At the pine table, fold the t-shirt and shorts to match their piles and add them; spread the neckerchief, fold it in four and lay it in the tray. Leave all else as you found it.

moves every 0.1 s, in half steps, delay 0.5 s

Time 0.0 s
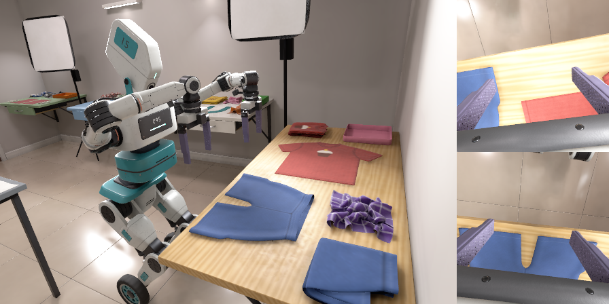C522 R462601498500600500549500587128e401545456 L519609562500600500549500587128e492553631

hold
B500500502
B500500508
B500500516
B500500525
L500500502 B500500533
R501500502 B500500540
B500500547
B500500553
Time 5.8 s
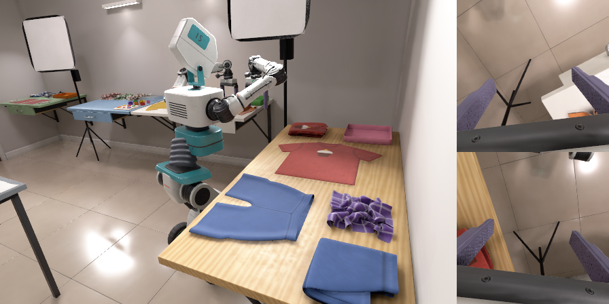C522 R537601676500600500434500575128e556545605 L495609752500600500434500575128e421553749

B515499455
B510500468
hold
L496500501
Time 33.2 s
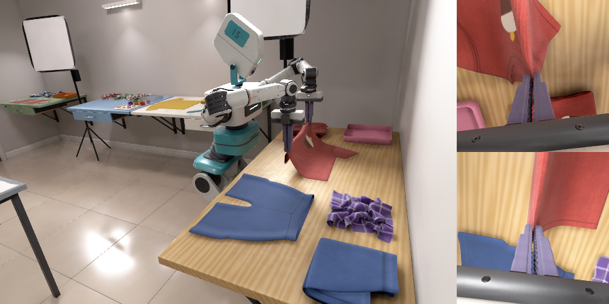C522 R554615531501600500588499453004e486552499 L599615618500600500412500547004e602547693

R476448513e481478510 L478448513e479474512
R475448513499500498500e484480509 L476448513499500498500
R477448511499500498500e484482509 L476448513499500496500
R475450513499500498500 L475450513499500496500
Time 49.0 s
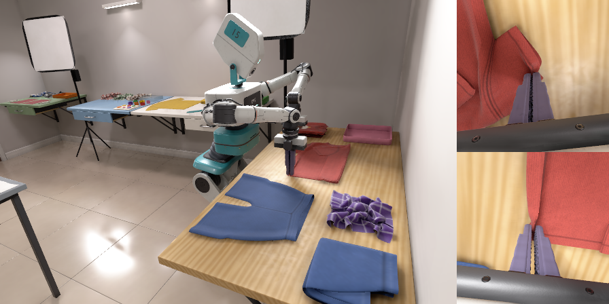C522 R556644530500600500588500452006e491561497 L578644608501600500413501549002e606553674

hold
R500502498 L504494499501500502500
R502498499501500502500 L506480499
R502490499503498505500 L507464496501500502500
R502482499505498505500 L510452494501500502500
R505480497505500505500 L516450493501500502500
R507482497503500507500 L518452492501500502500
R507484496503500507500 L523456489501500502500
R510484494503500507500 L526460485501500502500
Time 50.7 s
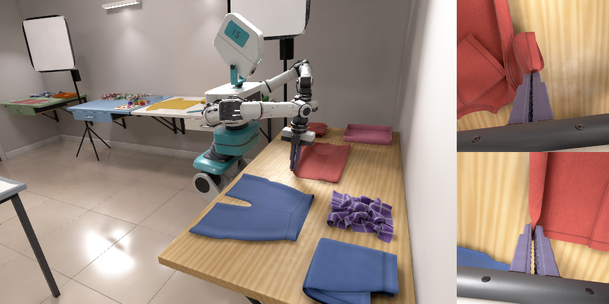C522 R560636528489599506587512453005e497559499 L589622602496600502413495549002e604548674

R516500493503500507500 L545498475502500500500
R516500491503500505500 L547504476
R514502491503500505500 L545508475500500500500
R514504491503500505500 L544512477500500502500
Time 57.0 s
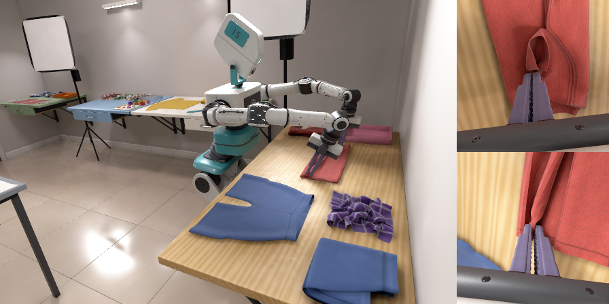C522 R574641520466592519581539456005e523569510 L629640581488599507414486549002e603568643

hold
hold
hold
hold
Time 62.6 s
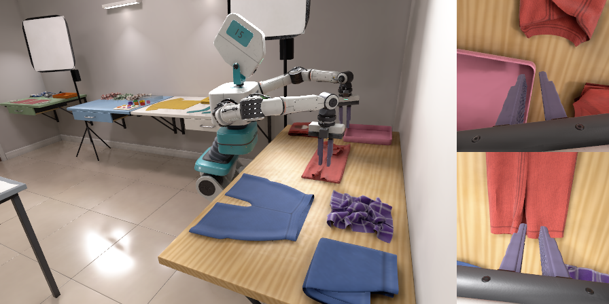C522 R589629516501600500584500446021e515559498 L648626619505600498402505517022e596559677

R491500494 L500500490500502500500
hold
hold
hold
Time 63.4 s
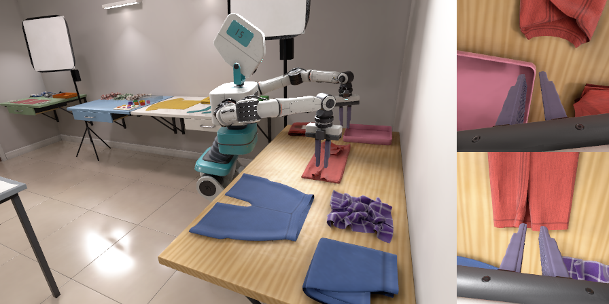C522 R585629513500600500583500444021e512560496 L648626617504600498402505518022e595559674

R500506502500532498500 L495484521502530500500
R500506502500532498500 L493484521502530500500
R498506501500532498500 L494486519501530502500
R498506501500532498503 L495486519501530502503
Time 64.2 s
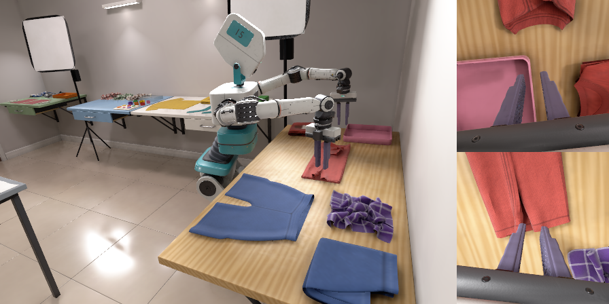C522 R585630514502600500560499420024e511561496 L647621623504600498412504548026e595557682

R500504502500530498500 L495486519501530502500
R500504502500532498503 L495488519501530502500
R500504502501532496500 L495488519502530500500
R500504502501532496504 L494486519502530500503
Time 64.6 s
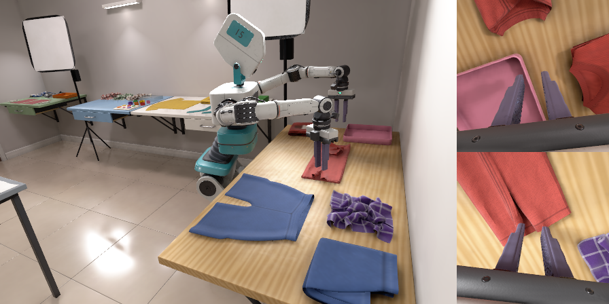C522 R585632514504600500537498407027e510560496 L645618627503600498426504567029e595556686

R500504502500532498500 L494484519502530500500
R500506502500532498505 L495486519500530500500
R500506502500532498500 L495486519500530500500
R500506500500532498500 L495486519502530500503
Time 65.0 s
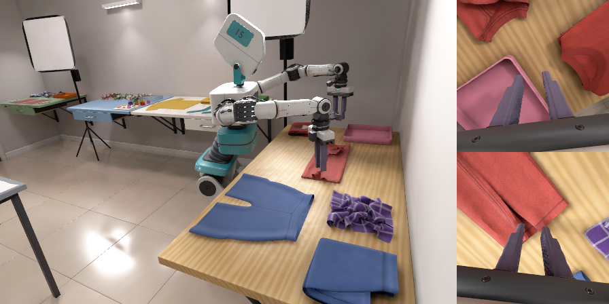C522 R585633515505600499513498401027e509561495 L645615632501600498443502582032e594555690

R500506500500532498500 L494486519502530500500
R500506502502532499500 L494486519501530502500
R499504504500528498500 L495486519501526502500
R500504502500524498503 L496488516502522500500
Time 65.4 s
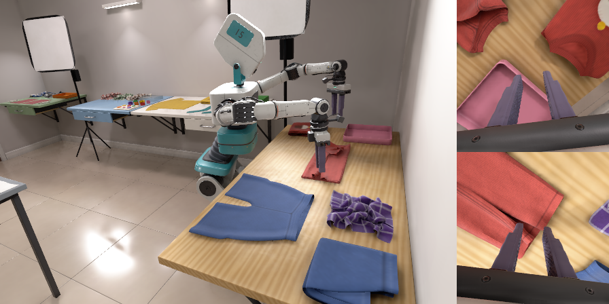C522 R585634515507600498488499401033e508561495 L643612636501600499464502593035e594555694

R500502500500518500500e501492502 L497492512500518500500
R498502500500514500500 L498494508500512500500
L499498504500506500500
hold
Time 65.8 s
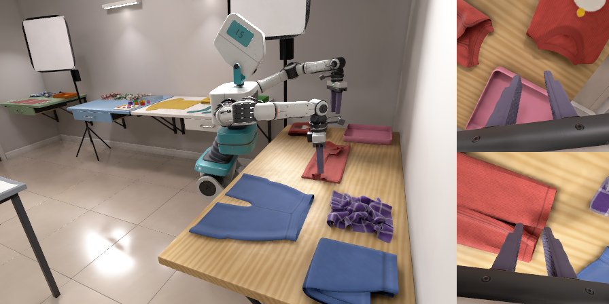C522 R585635515508600497464500407033e508561495 L642608640500600499487501599038e593554697

L500500500
hold
hold
hold
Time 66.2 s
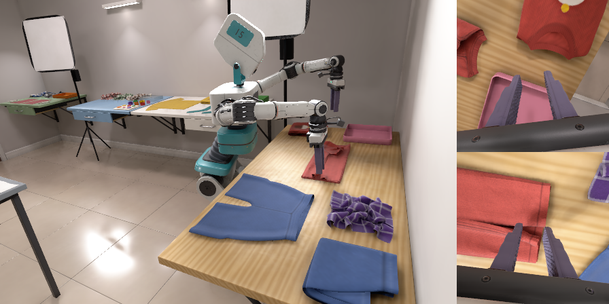C522 R585635516508600496452500412036e508560495 L642607643500600500499500600038e593554698

R500510502
R499518504
R499522504
R497520503
R497520503
R500520502500500500497
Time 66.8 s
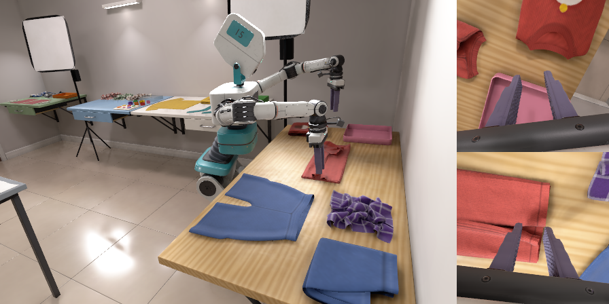C522 R585636516508600496452500412036e508560495 L642607643500600500499500600038e593554698

R500512500500500500509
R500504500
hold
hold
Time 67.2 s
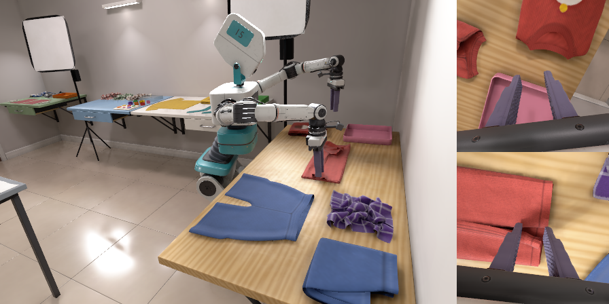C522 R584640517508600496453500412036e509562495 L642607643500600500499500600038e593554698

hold
hold
hold
hold
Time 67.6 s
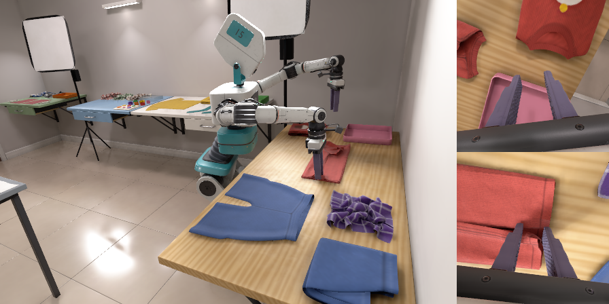C522 R584643517508600496452500412033e509562495 L642607643500600500499500600038e593554698

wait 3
R500504500
R500508500
R500508500
R500508500
hold
R500508500
hold
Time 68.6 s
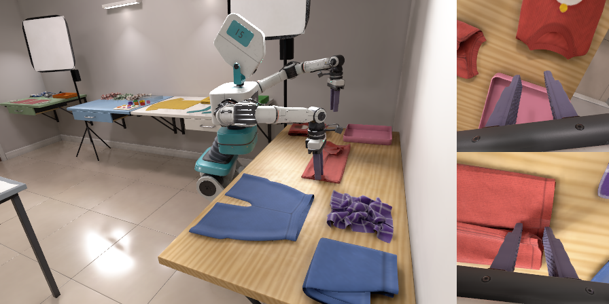C522 R584643517508600496452500412035e509563495 L642607643500600500499500600038e593554698

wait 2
R500506500500500500496
hold
R500508500500500500495
hold
R500506500
hold
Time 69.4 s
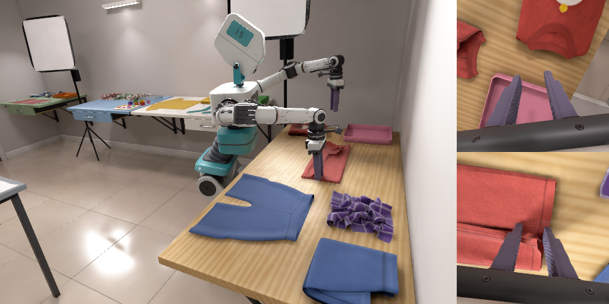C522 R584643517508600496453500412035e509563495 L641607643500600500499500600038e593554698

R500508498498500501495
R500508500
R500506500500502502494
R500508502
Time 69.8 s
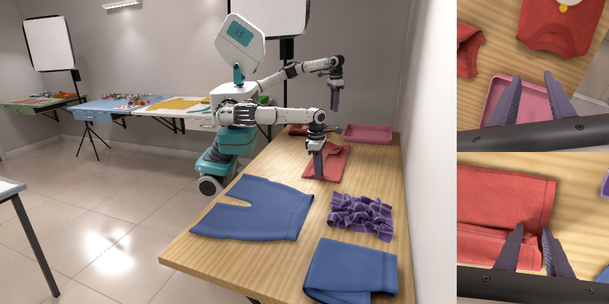C522 R584643517508600497453501412030e509563495 L641607643500600500499500600038e593554698

R500508502498500500494
R501506502
R500506500500500502493
R501508502500500502493
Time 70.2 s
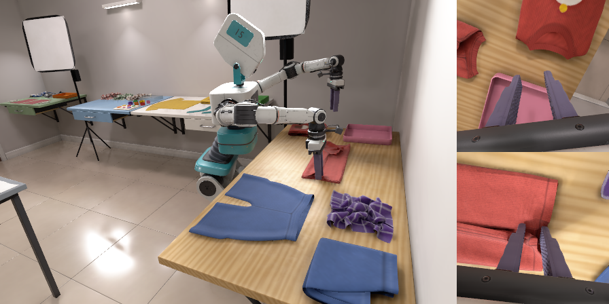C522 R585643517508600496453501412020e510563495 L641607643500600500499500600038e593554698

R501506504
R503506507
R503506507
R501506504
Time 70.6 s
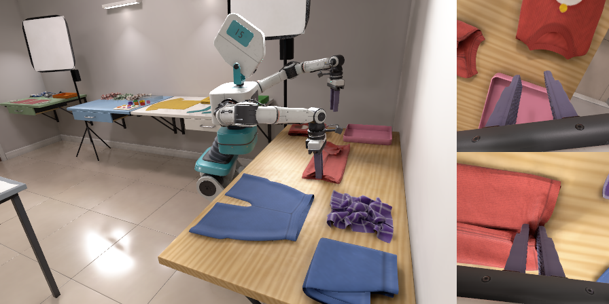C522 R585643518509600496452501412007e510563495 L641607643500600500499500600038e593554698

hold
hold
hold
hold
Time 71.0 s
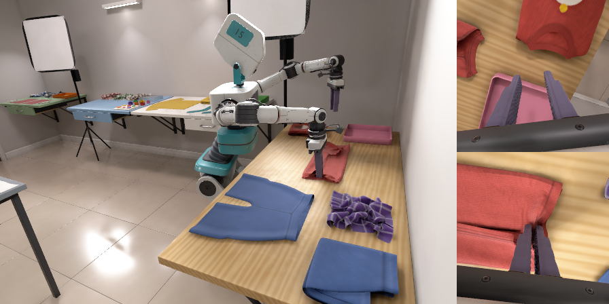C522 R586643519508600496452500412006e511562495 L641607643500600500499500600038e593554698

hold
R500494502
R501478504
R504460507500500502500
R506446510498500501500
R507444512498500501500
R507446514
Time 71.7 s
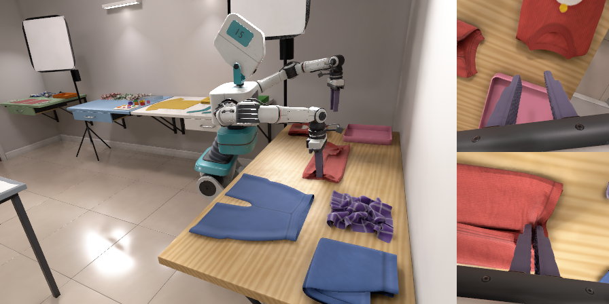C522 R586643519508600496452500412006e511562496 L642607643500600500499500600038e593554698

R510446519498500501500
R512448521
R513452525498500501500e518470519
R516454528e523466524
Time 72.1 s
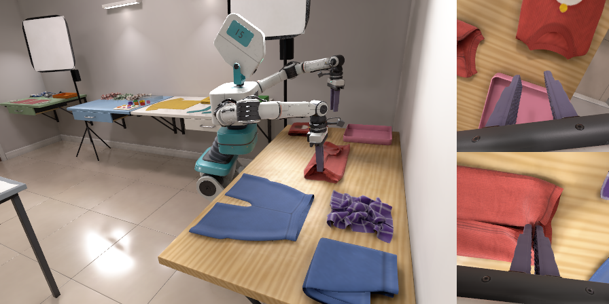C522 R587634521507600495452499412005e513558497 L642607643500600500499500600038e593554698

R519458533498500501500e529472525
R521462536e531476526
R520464537500500502500
R522464540
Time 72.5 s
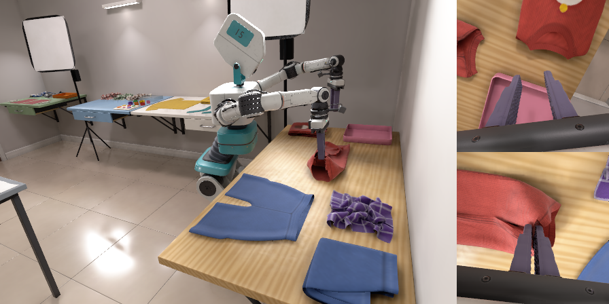C522 R589622525506600493453497412005e516553500 L642607643500600500499500600038e593554698

R523468542498500501500
R525472543
R525476545498500500500
R525480545498500500500
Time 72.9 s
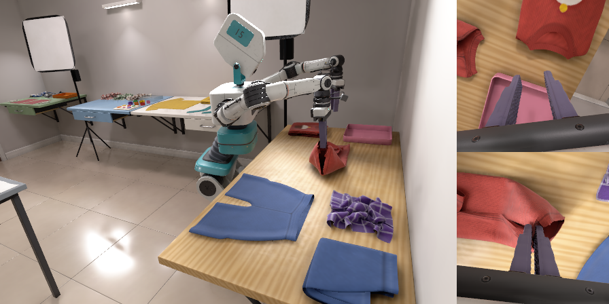C522 R593614532505600492453495412005e521548505 L642607643500600500499500600038e593554698

R526486549
R528492549498500501500
R528494549
R528494549
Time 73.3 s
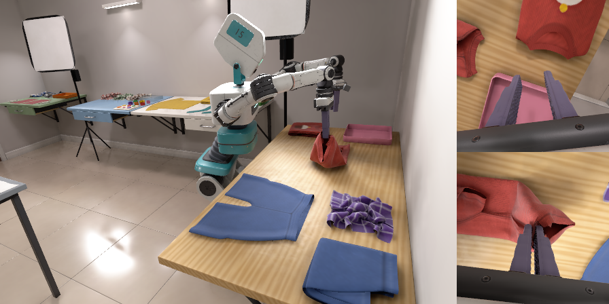C522 R598606542504599491452494412005e530543514 L642607643500600500499500600038e593554698

R528496549498500500500
R528498549
R528502549
R526504547500500502500
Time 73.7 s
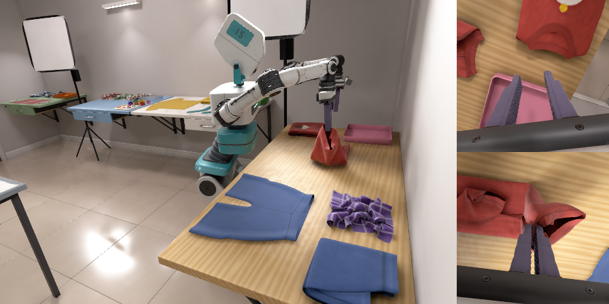C522 R603603551503599489453492412005e537541520 L642607643500600500499500600038e593554698

R525508545498500501500
R520512537e520502539
R515510526
R510506517
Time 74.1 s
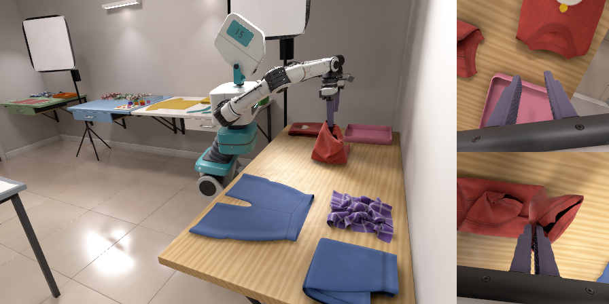C522 R610602564503599488453491412005e546540533 L642607643500600500499500600038e593554698

R506504510
hold
hold
hold
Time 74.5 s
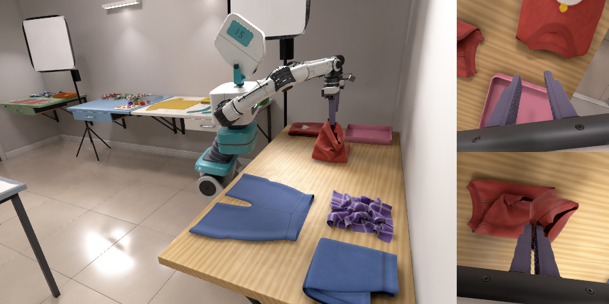C522 R615604573502599487453489413005e551541542 L642607643500600500499500600038e593554698

hold
R500500500
hold
hold
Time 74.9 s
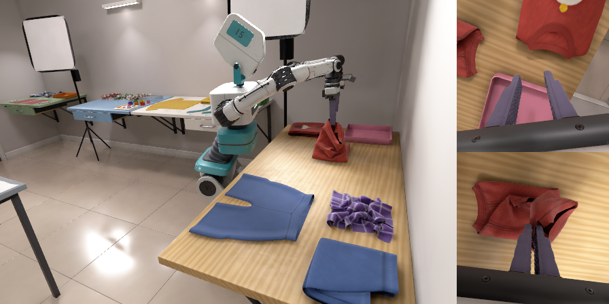C522 R616605575502599487453489413005e552542543 L642607643500600500499500600038e593554698

R497498493
R493492486504500499500
R485484474507500497500
R479478466507500496500
R476480460507500496500
R475486457505500497500
R475492455502500499500
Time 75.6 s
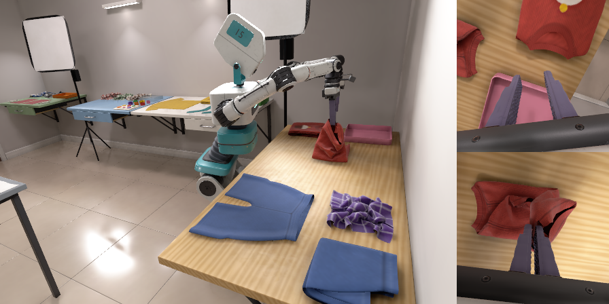C522 R616604573502599488453491412005e551541541 L642607643500600500499500600038e593554698

R474496453502500500500
R474498451502500500500
R474500453
R474500453
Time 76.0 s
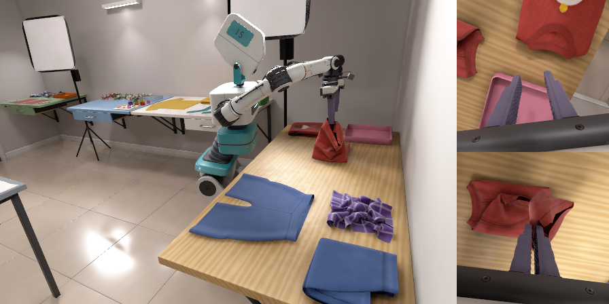C522 R611601566506600493452496412005e545540532 L642607643500600500499500600038e593554698

R472500452502500500500
R472504452e464504467
R474510453
R475514457500500500500
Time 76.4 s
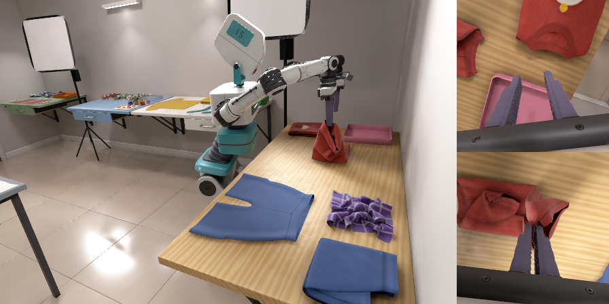C522 R605600554507600494452498412005e536541520 L642607643500600500499500600038e593554698

R477520458502500499500
R477526458
R476530460
R478532462
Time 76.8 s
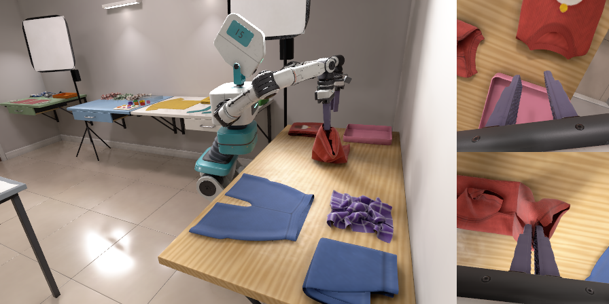C522 R599601544507600495453499412005e528542512 L642607643500600500499500600038e593554698

R480534463502500500500
R481536467502500499500
R482538469
R484538474
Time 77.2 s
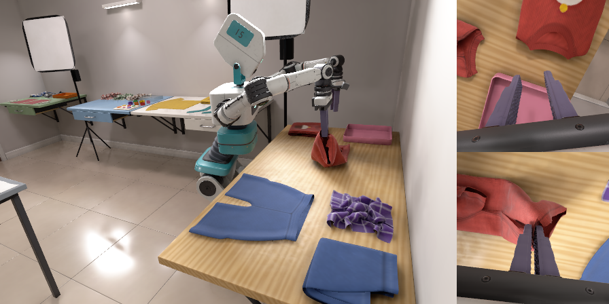C522 R594606534508600497453501412005e521547505 L642607643500600500499500600038e593554698

R488536479502500500500
R491530484
R494522488
R497512495
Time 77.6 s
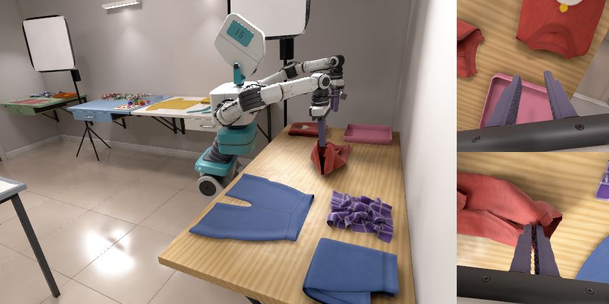C522 R589614527508600498453502412005e514553500 L642607643500600500499500600038e593554698

hold
hold
hold
R500498500500500498500
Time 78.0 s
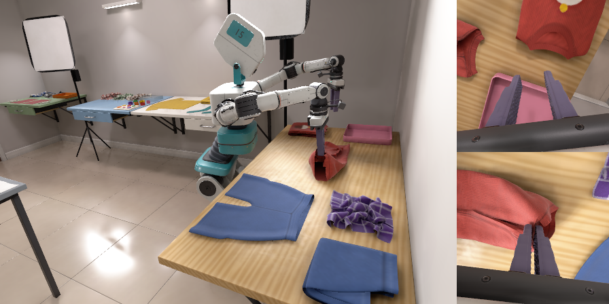C522 R587621523508600499453503412005e511556497 L642607643500600500499500600038e593554698

hold
R499504498
R499510496e500496502
R499516494498500501500 Le499492498
R500518492
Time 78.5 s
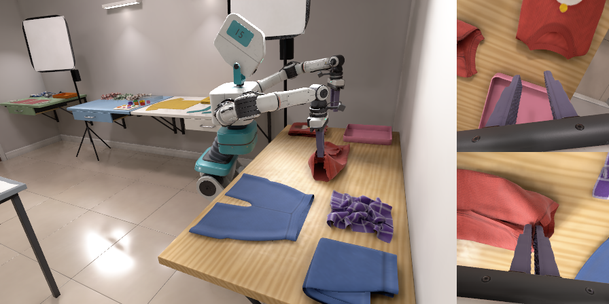C522 R587622523508600499453503412005e511557497 L642607643500600500499500600038e593554698

R498522491498500501500
R496524491
R498522491498500500500
R498522491
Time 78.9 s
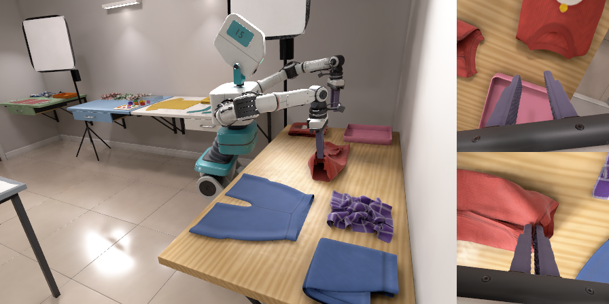C522 R587623522509600498452503412005e511556497 L642607643500600500499500600038e592553698

R499522494498502500500
R499524494
R497524495
R497524495
